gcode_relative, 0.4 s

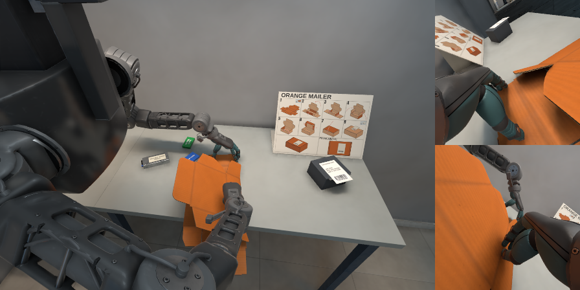R 406 45 910, -2 31 -95, -9 95 31, 5, tips 16 40 123, 22 60 126, 4 59 125, -12 60 122. L 385 310 866, 2 -10 -99, -100 0 -2, 95, tips 17 7 123, 21 -102 126, 4 -105 125, -13 -104 122. Base. Camera 412 -437 1607, -6 75 -66, 100 6 -2

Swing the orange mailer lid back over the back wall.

T1 G91 G1 X0.2 Y0.0 Z-1.3 A0.0 B0.0 C0.0 S43.9
T1 M100 (thumb) 0.6 -2.0 -0.3
T1 M100 (index) -0.4 1.1 -1.3
T2 G91 G1 X0.0 Y0.0 Z0.0 A0.0 B0.0 C0.0 S94.5
